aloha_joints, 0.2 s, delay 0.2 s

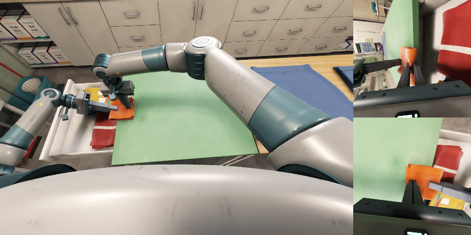R joints 77 -18 -100 70 -100 80 86, 492 254 857, 0 0 -100, -7 100 0, 2. L joints 6 53 -14 89 -67 76 -172, 485 333 834, 7 -87 -50, -15 48 -86, 12. Torso joints 762. Base. Head 0 63. Camera 118 4 1467, 45 0 -89, 0 -100 0
[0.111, 0.918, -0.248, 1.561, -1.166, 1.335, -3.003, 0.09, 1.342, -0.310, -1.753, 1.224, -1.741, 1.396, 1.495, 0.02, 0.762, 0.000, 0.000, 0.000, -0.001, 1.101]

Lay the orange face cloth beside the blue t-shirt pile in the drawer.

[0.111, 0.931, -0.242, 1.575, -1.161, 1.336, -2.989, 0.06, 1.374, -0.274, -1.728, 1.295, -1.728, 1.410, 1.522, 0.05, 0.762, 0.000, 0.000, 0.000, -0.001, 1.101]
